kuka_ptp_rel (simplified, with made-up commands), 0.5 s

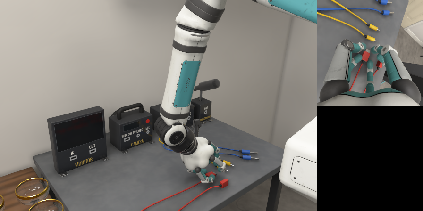R joints -13 61 107 123 -48 94, 466 -69 39, -12 -67 -73, -89 39 -21, 41, tips 0 -29 147, 15 -5 147, 16 21 147, -18 25 147, -29 -10 147. Torso joints 811. Base. Camera 34 603 573, 66 -65 -38, -70 -71 1

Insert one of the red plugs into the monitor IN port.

PTP_REL {A1 0.33, A2 1.19, A3 -0.68, A4 -0.72, A5 0.07, A6 0.30}
GRIP(39.8)
SET_ring({ring_x 3.3, ring_y -4.6, ring_z -0.8})
SET_little({little_x 4.8, little_y 1.3, little_z -0.2})
